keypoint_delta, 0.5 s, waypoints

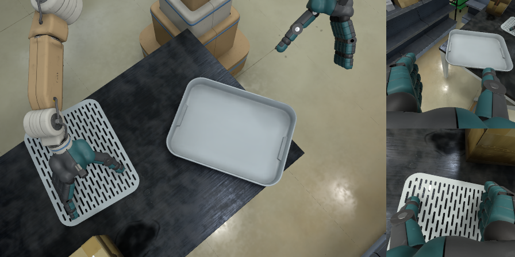R -300 984 130, 26 84 -47, -76 -12 -63, 156, tips 0 -93 180, 43 90 183, 14 90 183, -14 90 183, -43 90 183. L 364 832 506, -20 62 -75, -97 -6 22, 156, tips 0 97 180, 43 -93 183, 14 -93 183, -14 -93 183, -43 -93 183. Camera 1778, 1 95 30, 100 -1 0

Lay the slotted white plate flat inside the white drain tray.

R515507549491499453455500523t500500501i500500500m500500500r500500500l500499500 L500500500500500500500499500
